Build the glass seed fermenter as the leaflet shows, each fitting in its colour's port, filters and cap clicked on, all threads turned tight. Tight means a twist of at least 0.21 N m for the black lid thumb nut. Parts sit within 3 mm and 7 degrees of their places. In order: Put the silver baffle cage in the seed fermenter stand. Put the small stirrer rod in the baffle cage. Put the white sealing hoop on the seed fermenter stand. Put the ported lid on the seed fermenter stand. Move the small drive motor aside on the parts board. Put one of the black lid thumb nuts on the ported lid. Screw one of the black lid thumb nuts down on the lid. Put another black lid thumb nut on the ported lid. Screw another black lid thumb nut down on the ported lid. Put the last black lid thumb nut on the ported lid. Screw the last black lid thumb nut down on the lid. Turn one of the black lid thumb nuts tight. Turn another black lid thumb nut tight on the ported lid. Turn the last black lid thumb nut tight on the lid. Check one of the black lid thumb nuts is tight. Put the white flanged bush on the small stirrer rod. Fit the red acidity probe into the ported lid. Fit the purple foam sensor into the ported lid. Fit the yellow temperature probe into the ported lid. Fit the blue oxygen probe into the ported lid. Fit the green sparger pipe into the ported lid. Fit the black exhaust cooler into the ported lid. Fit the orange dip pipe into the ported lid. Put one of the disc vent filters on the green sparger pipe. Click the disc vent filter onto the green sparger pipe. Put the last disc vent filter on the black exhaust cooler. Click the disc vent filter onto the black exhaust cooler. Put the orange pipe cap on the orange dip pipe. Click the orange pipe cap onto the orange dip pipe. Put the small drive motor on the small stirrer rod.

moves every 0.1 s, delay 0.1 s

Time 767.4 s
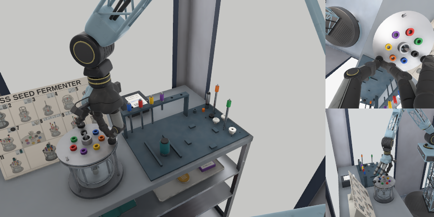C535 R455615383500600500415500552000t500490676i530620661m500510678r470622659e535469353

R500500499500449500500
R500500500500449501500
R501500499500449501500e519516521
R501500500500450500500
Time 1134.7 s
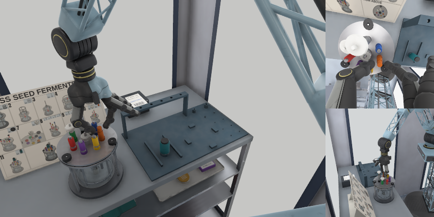C535 R445612388503600502583497556025t500475676i530624657m500523678r470624658e509466332

R516469506500497500500t500489500m500511500r500503497
R531481512500495500500t500491500
R543500517500493500500
R549514519500492500500
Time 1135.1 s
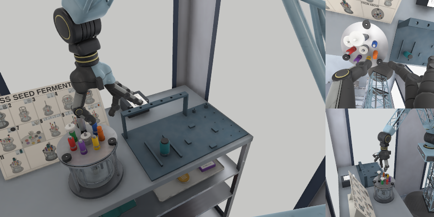C535 R451602390503600502581496559045t500465676i530625657m500534678r470622659e516461329

R552522520500491500500m500501500
R552523521500491500500
R552522520500492500500r500504496
R552522520500492500500e523504520
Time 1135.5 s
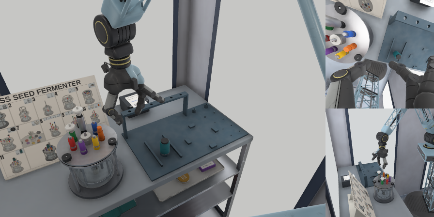C535 R471609398502600502573497569050t500462676i530625657m500536678r470622659e524460334

R552522520500491500500e524505521
R549524519500492500500e522507522
R538532514500494500500
R524541509500496500500
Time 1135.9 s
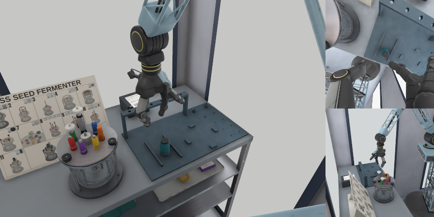C535 R494620407502600502563497577050t500462676i530625657m500536678r470622659e534464345

R511545504
R504542502
R501532500
R500522500
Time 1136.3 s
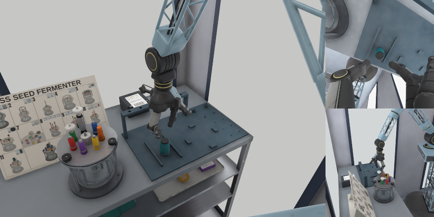C535 R498637409502600502561498579050t500462676i530625657m500536678r470622659e531473355

R500513500
R500508500
R500505500
R500503500
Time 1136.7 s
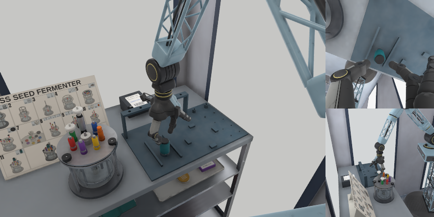C535 R498643409502600502561497579050t500462676i530625657m500536678r470622659e529475357

hold
hold
hold
R500509500
R500518500
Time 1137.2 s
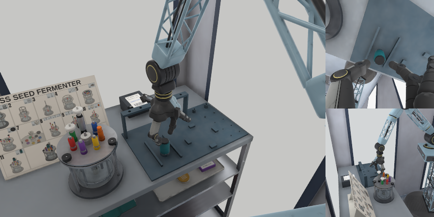C535 R498643410502600502561497579050t500462676i530625657m500536678r470622659e529475357

R500521500
R499516501
R500510500
R500507500
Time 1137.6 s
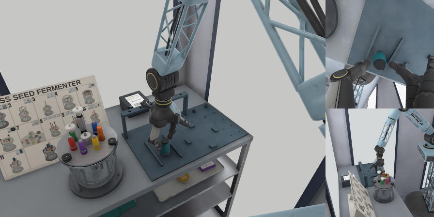C535 R498651410502600502561497579050t500462676i530625657m500536678r470622659e526481361

R500504500
R500502500
hold
hold
